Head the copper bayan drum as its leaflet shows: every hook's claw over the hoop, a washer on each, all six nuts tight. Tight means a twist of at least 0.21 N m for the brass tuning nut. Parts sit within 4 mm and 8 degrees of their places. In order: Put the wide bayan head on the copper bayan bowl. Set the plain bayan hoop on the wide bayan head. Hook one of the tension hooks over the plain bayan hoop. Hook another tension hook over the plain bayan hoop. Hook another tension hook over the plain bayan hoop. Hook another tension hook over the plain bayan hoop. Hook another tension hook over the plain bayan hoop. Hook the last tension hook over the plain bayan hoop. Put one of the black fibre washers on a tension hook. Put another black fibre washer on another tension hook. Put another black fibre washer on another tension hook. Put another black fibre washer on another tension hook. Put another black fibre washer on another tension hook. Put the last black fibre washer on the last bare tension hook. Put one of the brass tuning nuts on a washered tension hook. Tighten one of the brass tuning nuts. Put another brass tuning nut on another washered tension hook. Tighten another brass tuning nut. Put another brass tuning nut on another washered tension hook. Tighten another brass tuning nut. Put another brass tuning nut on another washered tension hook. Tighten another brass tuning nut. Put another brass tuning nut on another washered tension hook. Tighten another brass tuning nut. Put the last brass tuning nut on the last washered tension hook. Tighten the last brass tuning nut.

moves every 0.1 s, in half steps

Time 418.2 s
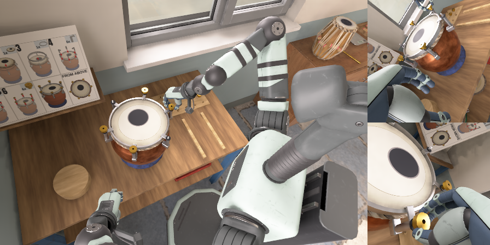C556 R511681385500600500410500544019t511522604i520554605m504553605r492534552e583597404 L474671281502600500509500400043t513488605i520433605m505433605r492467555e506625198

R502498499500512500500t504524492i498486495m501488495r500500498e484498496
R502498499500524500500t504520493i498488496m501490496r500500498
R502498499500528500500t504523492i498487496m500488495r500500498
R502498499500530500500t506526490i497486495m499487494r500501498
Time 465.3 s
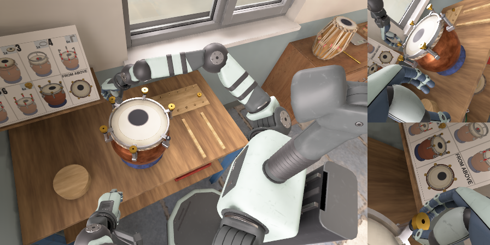C556 R451681389500600500409500542022t510521604i520556605m505555605r492536547e540612383 L474671281502600500509500400043t513488605i520433605m505433605r492466555e506625198

Rt501500500i500501500m500501500
R504498499t501499500i500502500m500502500
Rt502494500i500506500m500507500r500499502
Rt502492500i500508500m500508500r500499504
Rt502494500i500506500m500506500r500499504
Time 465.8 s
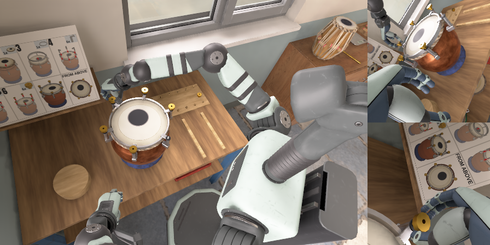C556 R451681389500600500409500542033t512516605i520562605m505561605r492535549e540611383 L474671281502600500509500400043t513488605i520433605m505433605r492466555e506625198

Rt501498500i500502500r500499505
Rt500501500r500499504
Rr500499504
R504484501
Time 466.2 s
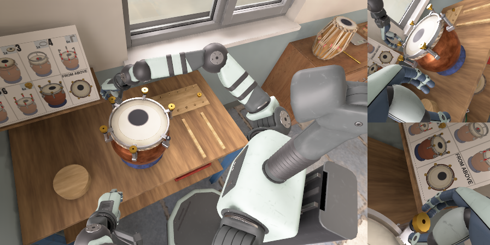C556 R451681389500600500409500542037t513515605i520564605m505564605r492534554e540611383 L474671281502600500509500400043t513488605i520433605m505433605r492466555e506625198

R507464502t500499500i500501500m500501500
R525454516501494502500t500499500
R550458533500490500500
R576470555500486500500
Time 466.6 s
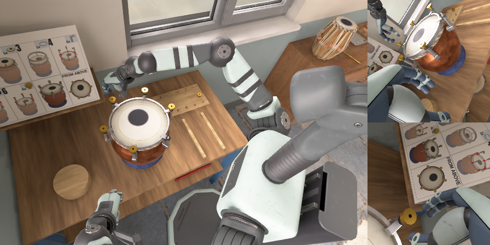C556 R455673392500600500408500539038t513514605i520565605m505565605r492534555e546606387 L474671281502600501509500400043t513488605i520433605m505433605r492466555e506625198

R596484568500480500500
R606498574500476500500
R608508575500476500500
R606524574500476500500e605526572
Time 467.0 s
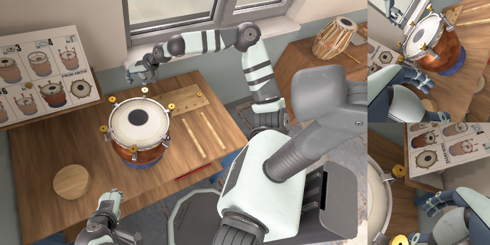C556 R477672408500600501403499523038t513514604i520565605m505565605r492534555e569603403 L474671281502600500509500400043t513488605i520433605m505433605r492466555e506625198

R603538570500476500500
R601550569499476498500
R596560566499476498500
R591566563500478500500
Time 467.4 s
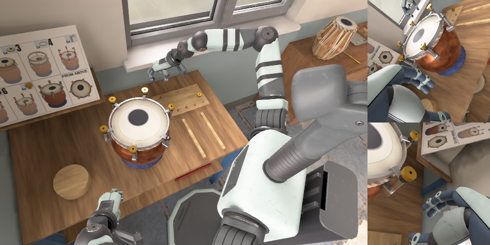C556 R499683423500600500400500505038t513514604i520565605m505565605r492534555e590613415 L474671281502600500509500400043t513488605i520433605m505433605r492466555e506625198

R591570563500478500500
R591570563500476500500
R588570562500476500500
R590572561500478500500
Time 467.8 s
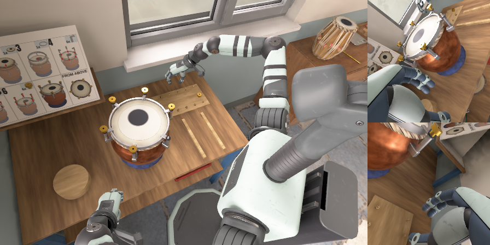C556 R518698437500600500401500488038t513514604i520565605m505565605r492534555e604625420 L474671281502600500509500400043t513488605i520433605m505433605r492466555e506625198

R588572562500478500500e533550508
R588572562500478500500
R590572561502478499500
R587570558502478499500
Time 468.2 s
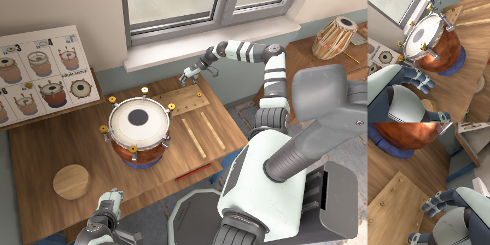C556 R538715450499600500404499471038t513514604i520565605m505565605r492534555e610634421 L474671282502600500509500400043t513488605i520433605m505433605r492466555e506625198

R582568555500478500500
R575562551500480500500
R563556544502484499500
R545554530502488499500
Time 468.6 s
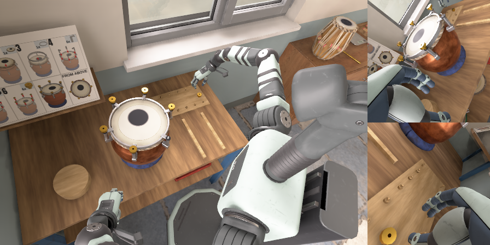C556 R554728462500600500409500457038t513514604i520565605m505565605r492534555e604641423 L474671282502600500509500400043t513488605i520433605m505433605r492466555e506625198

R529554515500494500500
R514548507500498500500
R506538500
R503522497
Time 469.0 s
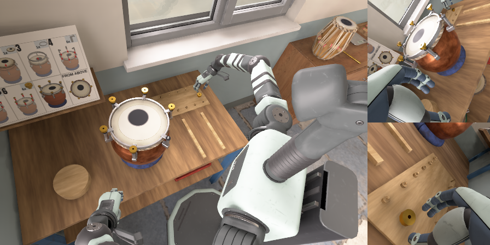C556 R558739465500600500411500454038t512514604i520565605m505565605r492534555e600650423 L474671282502600500509500400043t513488605i520433605m505433605r492466555e506625198

hold
hold
hold
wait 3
R501496498
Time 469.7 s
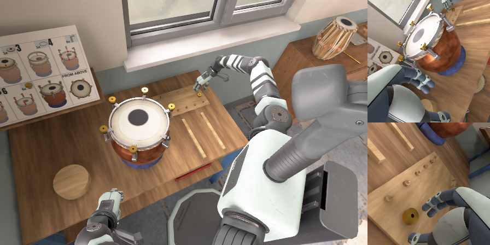C556 R558740465500600500411500455038t513514604i520565605m505565605r492534555e600651423 L474671282502600500509500400043t513488605i520433605m505433605r492466555e506625198

hold
hold
R498500494500506500500
R498500492500512500500
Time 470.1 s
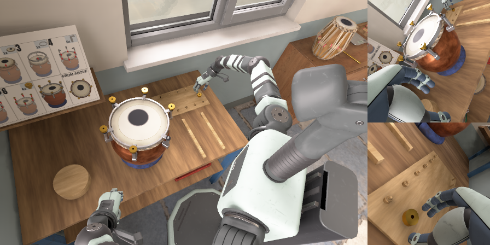C556 R557740464500600500410500457038t513514604i520565605m505565605r492534555e601651423 L474671282502600500509500400043t513488605i520433605m505433605r492466555e506625198

R500502492500514500500
R499504490500516500500
R499504490500518500500
R497502490500518500500
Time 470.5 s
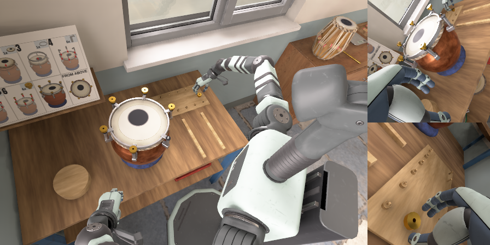C556 R557741462500600500405500469038t513514604i520565605m505565605r492534555e605649423 L474671282502600500509500400043t513488605i520433605m505433605r492466555e506625198

R497506490500516500500
R500510492500514500500
R500516494502510499500
R501520496500506500500
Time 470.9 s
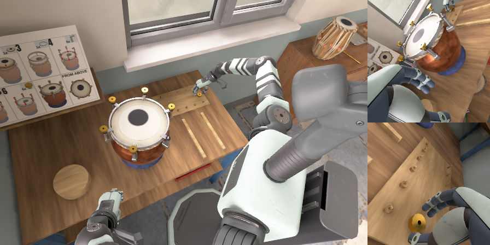C556 R557744461500600500403500478038t513514604i520565605m505565605r492534555e607649423 L474671282502600500509500400043t513488605i520433605m505433605r492466555e506625198

R499514498
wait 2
Rt500502500i500499500m500499500
Rt500505500i500495500m500495500
R501498498t500505500
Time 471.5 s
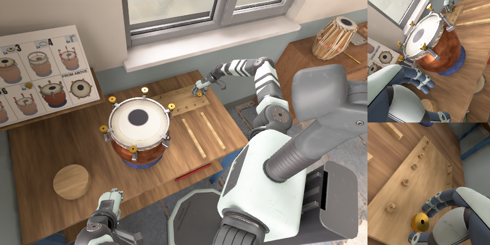C556 R557746461500600500402500478035t513516605i520563605m505563605r492534555e606651423 L474671282502600500509500400043t513488605i520433605m505433605r492466555e506625198

Rt500505500i500495500m500495500
R501498498t500504500i500496500m500495500
Rt500504500i500496500m500495500
Rt500504500i500496500m500495500
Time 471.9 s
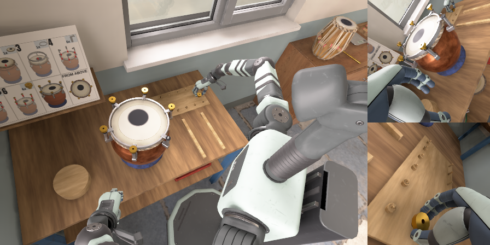C556 R557746461500600500402500478025t513520605i520558605m505557605r492534555e606651423 L474671282502600500509500400043t513488605i520433605m505433605r492466555e506625198

Rt500500499i500495500m500495500
Rt500504499i500499500m500499500
Rt501511497i499497499m500497498r500500498
Rt502519495i499495498m500495497
